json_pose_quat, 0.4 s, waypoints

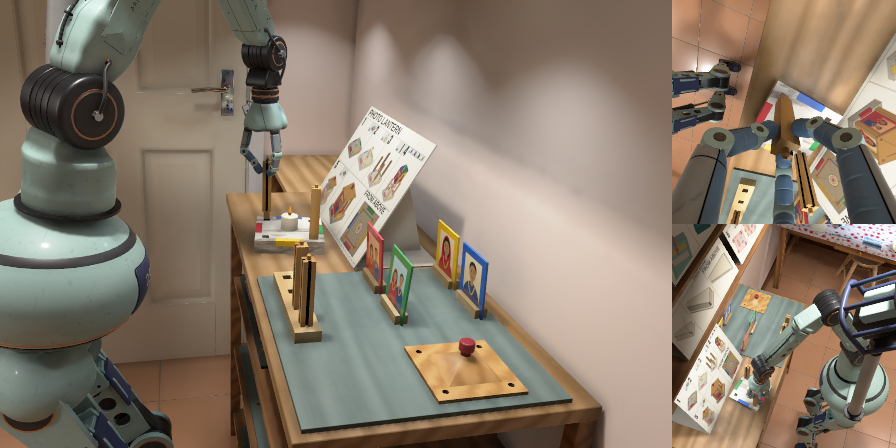R 334 267 155, 4 -1 -100, 98 -18 4, 18, tips 0 -15 145, 15 8 146, -16 9 146. Base. Camera 127 -1054 533, 26 90 -35, 97 -25 6
{"arm": {"position": [0.334, 0.267, 0.155], "rotation": [0.017, 0.767, 0.642, 0.011], "gripper": 0.018, "thumb": [0.000, -0.015, 0.145], "index": [0.015, 0.008, 0.146], "middle": [-0.016, 0.009, 0.146]}, "base": [0.000, 0.000, 0.000]}

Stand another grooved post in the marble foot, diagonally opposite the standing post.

{"arm": {"position": [0.334, 0.267, 0.152], "rotation": [0.017, 0.767, 0.641, 0.011], "gripper": 0.003, "thumb": [0.000, -0.011, 0.143], "index": [0.001, 0.005, 0.140], "middle": [-0.002, 0.005, 0.140]}}
